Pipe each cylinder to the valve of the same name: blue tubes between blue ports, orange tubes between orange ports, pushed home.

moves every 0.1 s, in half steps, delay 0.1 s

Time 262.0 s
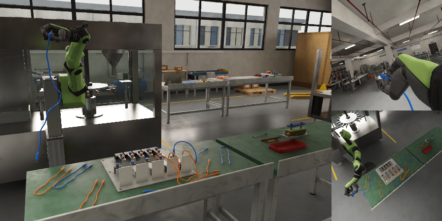C515 R377500545500541409416451478000t518536606i519556608m506546562r490544555e369539646

R491490505498500499500t500511494i503487491r500500499
R495494502t500513493i503485490r500500501
R497496501t501516490i504483487m500500501
Rt502519488i505481485
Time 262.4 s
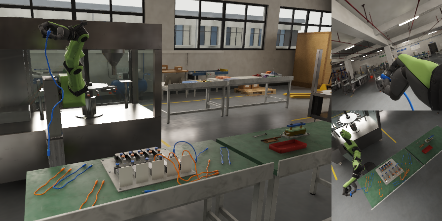C515 R376499546500541409416451478000t518536606i519556608m506546561r490544555e368538646

Rt502522486i505478482
Rt503524484i506477480m500499501
Rt504527481i507475477
hold
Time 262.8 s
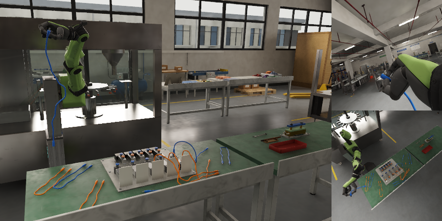C515 R376498546500541409416451478000t518536606i519556608m506545562r490544555e368538646

hold
R499500502t503526481
hold
hold
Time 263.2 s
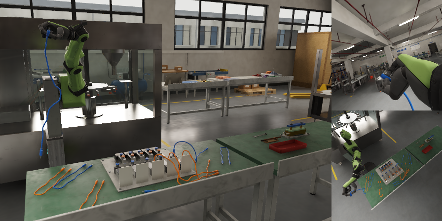C515 R376499546500541409416451478000t519537606i519556608m506545562r490544555e368538646

hold
hold
hold
hold
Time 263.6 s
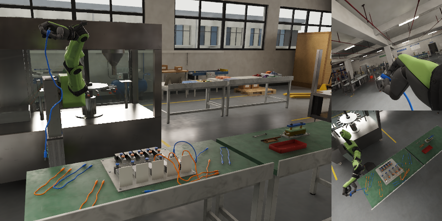C515 R376499546500541409416451478000t519537606i519556608m506545562r490544555e368538646

hold
hold
R499498502
R499492502e502492501
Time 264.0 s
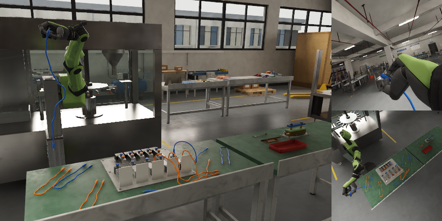C515 R376499546500541409416451478000t519537606i519556608m506545562r490544555e368538646

R499480502e502480501
R499464502e502466501
R499452502e502456501
R499444502e501452503
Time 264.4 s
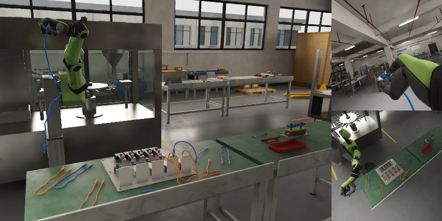C515 R376493546500541409416451478000t519537606i519556608m506545562r490544555e368534646

R500446500e501454503
R501452498e502456501
R501454498e502456501
R503454499e502456501
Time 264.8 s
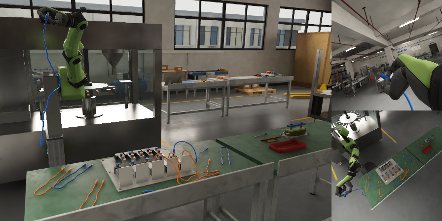C515 R376481546500540408416450478000t519537606i519556608m506545562r490544555e368521646

R502454501e502456501
R500454500e502456501
R500460500e503458499
R500474500e503468499
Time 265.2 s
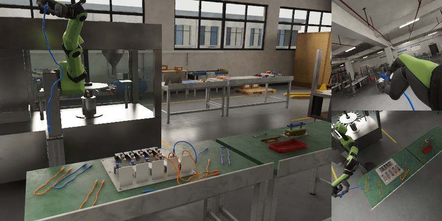C515 R376471546500540408416451478000t519537606i519556608m506545562r490544555e368511646

hold
hold
hold
hold
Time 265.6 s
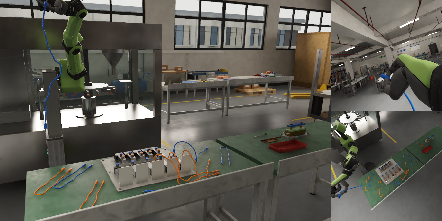C515 R376470546500541409416451478000t519537606i519556608m506545562r490544555e368510646

hold
hold
hold
hold
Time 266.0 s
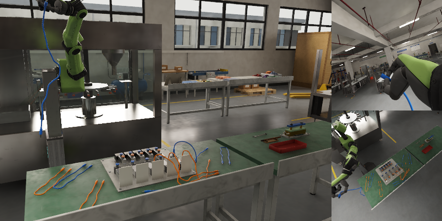C515 R376470546500541409416451478000t519537606i519556608m506545562r490544555e368510646

B501500500
B506500499
B516500498
R505498504 B528500497
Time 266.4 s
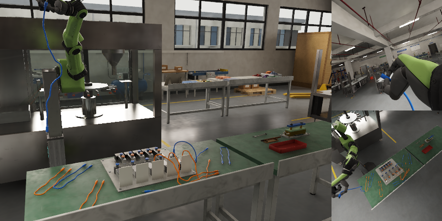C515 R377470546500541409415451478000t519537606i519556608m506545562r490544555e370510647

B538500496
B547500494
B554500493
B560499493
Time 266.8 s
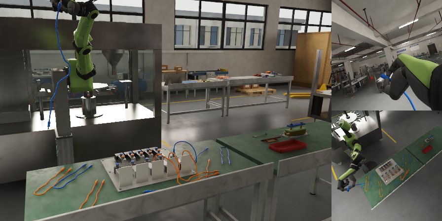C515 R390470553499541409415451479000t519537606i519556608m506545562r490544555e382510653

B564499492
B566500493
B565500494
B563500493
